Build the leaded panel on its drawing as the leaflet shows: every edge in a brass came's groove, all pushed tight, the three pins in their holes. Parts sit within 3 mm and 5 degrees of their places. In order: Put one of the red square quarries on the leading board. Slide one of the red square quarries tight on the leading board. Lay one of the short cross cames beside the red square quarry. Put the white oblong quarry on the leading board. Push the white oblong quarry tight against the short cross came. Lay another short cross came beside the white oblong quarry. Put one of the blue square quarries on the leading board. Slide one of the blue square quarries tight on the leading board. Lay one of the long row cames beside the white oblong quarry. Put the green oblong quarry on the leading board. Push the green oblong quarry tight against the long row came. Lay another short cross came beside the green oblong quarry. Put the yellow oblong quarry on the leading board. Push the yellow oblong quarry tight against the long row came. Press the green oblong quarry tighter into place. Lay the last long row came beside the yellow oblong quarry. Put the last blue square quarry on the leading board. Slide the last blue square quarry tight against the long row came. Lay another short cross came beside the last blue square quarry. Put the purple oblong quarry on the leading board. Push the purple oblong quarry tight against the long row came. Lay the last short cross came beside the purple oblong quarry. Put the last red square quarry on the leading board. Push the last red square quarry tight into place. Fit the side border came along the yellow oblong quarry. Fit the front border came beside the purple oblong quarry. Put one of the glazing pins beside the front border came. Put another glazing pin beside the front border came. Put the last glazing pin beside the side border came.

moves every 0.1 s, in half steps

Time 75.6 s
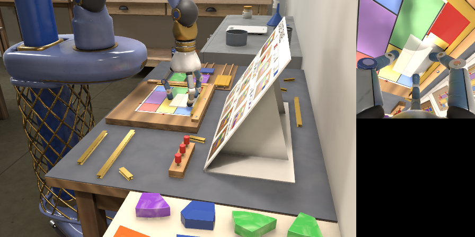C526 R503597491500600500597500474069t500452646i534522646m466521646e469467520

R492488496501494502500
R481478490501486502500m498501500
R462482480500472503500t500501500i503501500m497501500
R445492473501460504500i504501500m496502500
R440500472501456504500i504501500
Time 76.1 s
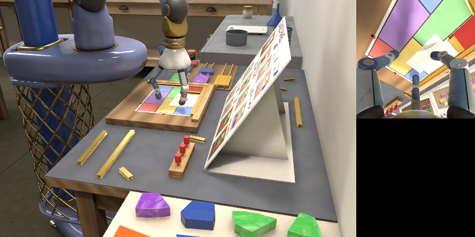C526 R493594486498600500600502499074t500452647i538523647m462523647e463464518

R444502474500458506500i503501500m497501500
R465512483500472503500
R488520492i502500500
R510516494500498503500
R525504492
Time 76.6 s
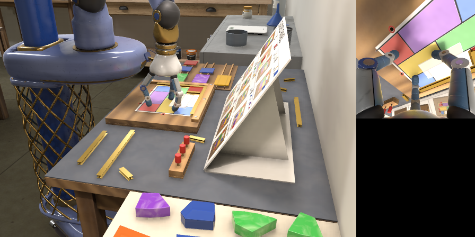C526 R488597482496600500599504516076t500453647i540523647m461522646e461465513

R530502493m498502500
R530502493
R526502494m497503500
R520502496i500502500
R512502498m498503501
